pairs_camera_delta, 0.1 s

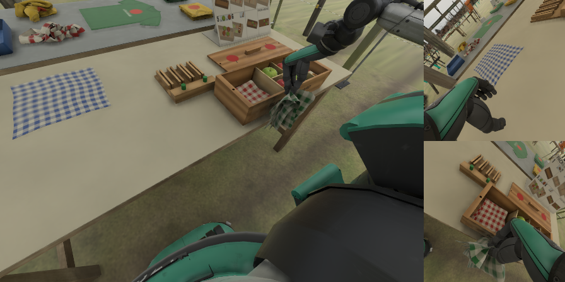R 237 -155 496, 8 73 68, -49 -56 66, 0, tips 13 36 125, 21 49 125, 3 49 125, -12 47 122, -27 48 109. L -526 27 331, -6 57 82, 23 80 -55, 56, tips 15 -11 125, 21 -83 126, 4 -82 126, -12 -83 122, -28 -85 109. Base. Head -31 49. Camera 454, 7 -57 -82

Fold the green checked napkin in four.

R: position x=-6 y=-11 z=+11 rotation rx=+1.5 ry=-0.1 rz=+0.8 thumb thumb_x=+3 thumb_y=+22 thumb_z=-8 index index_x=-1 index_y=-9 index_z=-4 middle middle_x=+2 middle_y=-4 middle_z=-2 ring ring_x=+0 ring_y=+0 ring_z=+0 little little_x=+0 little_y=+0 little_z=+0 | L: position x=+0 y=+0 z=+0 grip=+1 thumb thumb_x=+0 thumb_y=+0 thumb_z=+0 index index_x=+0 index_y=+0 index_z=+0 middle middle_x=+0 middle_y=+0 middle_z=+0 ring ring_x=+0 ring_y=-1 ring_z=+0 little little_x=+1 little_y=+0 little_z=+0 | base forward=+0 left=+0 turn_left=+0.0
